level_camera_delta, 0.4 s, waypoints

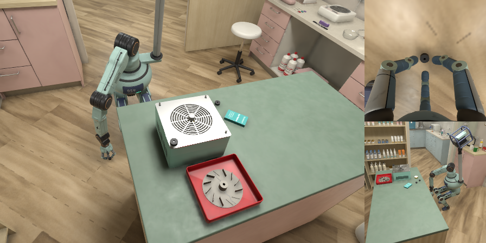R -482 1506 969, 0 100 -1, -99 0 11, 35, tips 0 -25 147, 22 13 147, -23 13 147. Base. Camera 1560, 5 74 67, 100 -7 0

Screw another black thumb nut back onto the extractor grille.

R499539505t500500500i500500500m500500500 B500500500
